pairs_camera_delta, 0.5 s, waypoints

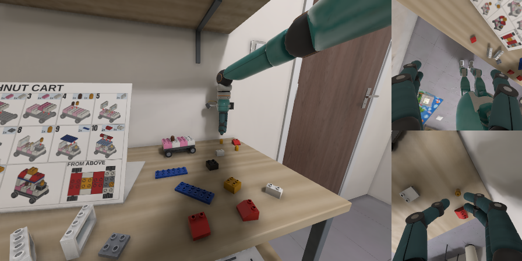R 127 -1 637, 0 97 26, 25 -25 94, 26, tips 0 -22 146, 12 21 147, -12 21 147. L -405 -100 -35, 0 96 27, 69 -19 69, 126, tips 0 75 145, 12 -74 147, -12 -74 147. Base. Head -46 15. Camera 236, 0 -96 -26

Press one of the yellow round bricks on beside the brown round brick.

R: position x=-2 y=+27 z=+8 rotation rx=+0.1 ry=-4.2 rz=-1.2 grip=-1 thumb thumb_x=+0 thumb_y=+0 thumb_z=+0 index index_x=+0 index_y=+0 index_z=+0 middle middle_x=+0 middle_y=+0 middle_z=+0 | L: position x=+0 y=+0 z=+1 rotation rx=-0.2 ry=+0.1 rz=-0.1 | base forward=+0 left=+0 turn_left=+0.0 | head pan=+0.1 tilt=+0.0
